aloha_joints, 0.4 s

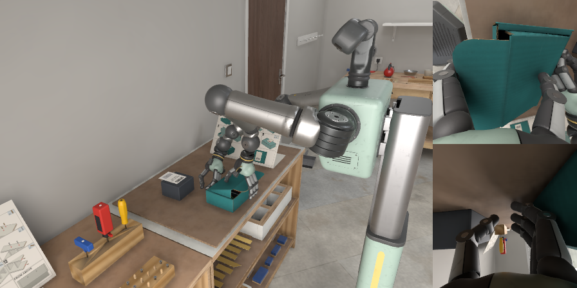R joints 76 14 -112 51 -25 35 -33, 658 34 861, 2 71 -71, -100 3 1, 20, tips 0 -20 145, 23 19 147, 0 18 147, -23 18 147. L joints 104 9 -125 111 -57 -11 5, 472 34 919, 22 0 -98, 97 -5 22, 125, tips 0 72 145, 23 -71 147, 0 -71 147, -23 -70 146. Torso joints 804. Base. Camera -100 1082 1654, 50 -76 -40, -84 -54 -3
[1.811, 0.159, -2.174, 1.941, -0.996, -0.193, 0.094, 0.99, 0.000, 0.072, 0.145, 0.023, -0.071, 0.147, 0.000, -0.071, 0.147, -0.023, -0.070, 0.146, 1.322, 0.237, -1.963, 0.892, -0.437, 0.609, -0.582, 0.16, 0.000, -0.020, 0.145, 0.023, 0.019, 0.147, 0.000, 0.018, 0.147, -0.023, 0.018, 0.147, 0.804, 0.000, 0.000, 0.000]

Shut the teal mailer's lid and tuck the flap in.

[1.808, 0.167, -2.161, 1.781, -0.989, -0.009, -0.052, 0.90, 0.000, 0.072, 0.145, 0.023, -0.069, 0.147, 0.000, -0.069, 0.147, -0.023, -0.070, 0.147, 1.318, 0.234, -1.965, 0.884, -0.435, 0.612, -0.583, 0.16, 0.000, -0.020, 0.145, 0.023, 0.020, 0.148, 0.000, 0.018, 0.147, -0.023, 0.018, 0.147, 0.804, 0.000, 0.000, 0.000]
